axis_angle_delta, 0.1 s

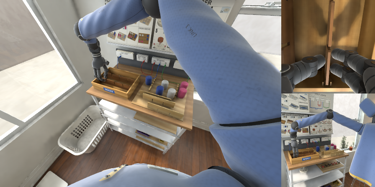R 761 306 65, -8 0 -100, -92 38 8, 9, tips 0 -17 176, 15 15 178, -15 15 178. Camera 137 0 547, 68 0 -73, 0 -100 0

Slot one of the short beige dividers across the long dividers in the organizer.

position: -0.1 0.0 0.1; gripper: 1.2; thumb: 0.0 -0.1 0.0; index: 0.0 0.1 0.0; middle: 0.0 0.1 0.0
